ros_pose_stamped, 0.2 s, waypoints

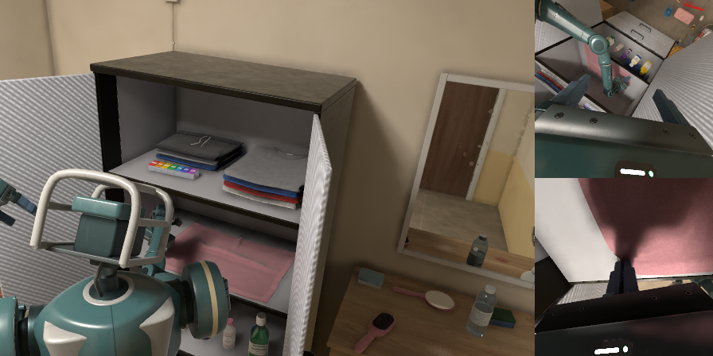R 629 -178 838, 17 16 -97, -70 -67 -23, 4. L 363 187 1213, 11 -62 -78, 61 66 -44, 110. Camera -732 6 1799, 83 -38 -41, -38 -92 8
right_pose: {position: {x: 0.6288, y: -0.1780, z: 0.8376}, orientation: {x: -0.914, y: 0.390, z: -0.047, w: 0.105}}
right_gripper: {position: 0.0036}
left_pose: {position: {x: 0.3628, y: 0.1873, z: 1.2129}, orientation: {x: 0.290, y: 0.897, z: -0.294, w: 0.155}}
left_gripper: {position: 0.1100}

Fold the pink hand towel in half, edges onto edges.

right_pose: {position: {x: 0.6269, y: -0.1806, z: 0.8371}, orientation: {x: -0.917, y: 0.385, z: -0.037, w: 0.092}}
right_gripper: {position: 0.0003}
left_pose: {position: {x: 0.3635, y: 0.1871, z: 1.2127}, orientation: {x: 0.290, y: 0.897, z: -0.294, w: 0.155}}
